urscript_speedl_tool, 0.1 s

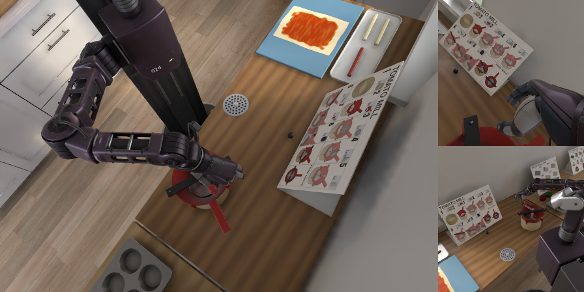R -70 686 204, 8 99 10, 93 -3 -36, 38, tips 13 14 105, 20 64 106, 5 65 105, -8 34 55, -18 33 50. Base. Camera 883, -13 92 38, 99 14 0

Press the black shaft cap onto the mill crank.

speedl(in_tool([0.194, 0.092, 0.095, -0.10, 0.33, 0.36]), a=5)
rq_move(134)
set_thumb([0.000, 0.000, 0.000])
set_index([0.000, 0.000, 0.000])
set_middle([0.000, 0.000, 0.000])
set_ring([0.000, 0.000, 0.000])
set_little([0.000, 0.000, 0.000])
set_base([0.000, 0.000, 0.00])
